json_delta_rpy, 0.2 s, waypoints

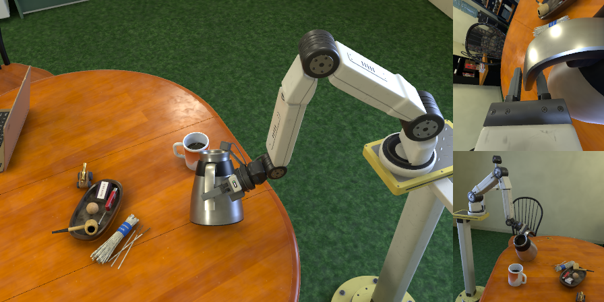R 604 -126 190, 93 -12 -35, -34 -66 -67, 23. Camera 808 673 1220, -21 -65 -73, -94 35 -4

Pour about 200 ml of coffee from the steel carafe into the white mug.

{"arm": {"position": {"x": 10.0, "y": 21.6, "z": -10.6}, "rotation": {"roll": -6.0, "pitch": 2.9, "yaw": -0.2}, "grip": 0.00}}
